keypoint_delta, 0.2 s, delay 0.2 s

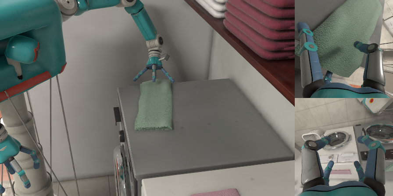R -340 631 632, 27 96 -6, 69 -15 71, 87, tips 0 -50 123, 50 0 123, 0 50 123, -50 0 123. L 35 757 1397, -2 69 -72, -5 -72 -69, 60, tips 0 40 123, 93 0 112, 0 -33 123, -97 0 108. Camera 1619, 0 52 86, 100 0 0

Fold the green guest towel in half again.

R500500500497501497503499503i500500500m500500500r499500500 L501491499500520516498494499t500491500i504500496m500508500r500500500
